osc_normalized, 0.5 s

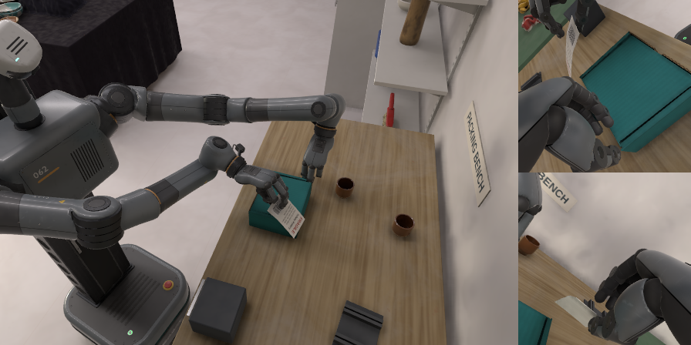R 599 252 173, 55 -8 -83, 84 7 54, 19, tips 17 28 124, 25 63 125, 6 63 124, -13 40 66. L 616 450 128, -2 19 -98, -11 98 19, 24, tips 17 -27 124, 25 -67 125, 6 -67 124, -13 -40 67. Base. Camera 870 -311 941, -35 60 -72, 87 50 0

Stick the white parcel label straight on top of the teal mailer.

[-0.001, 0.007, -0.002, 0.000, 0.000, 0.000, 0.59, -0.007, -0.006, -0.006, 0.000, 0.000, 0.000, 0.000, 0.000, 0.000, 0.000, 0.000, 0.000, -0.007, 0.011, -0.002, 0.000, 0.000, 0.000, 0.49, 0.000, 0.000, 0.000, 0.000, 0.000, 0.000, 0.000, 0.000, 0.000, 0.000, 0.000, 0.000, 0.000, 0.000, 0.267]
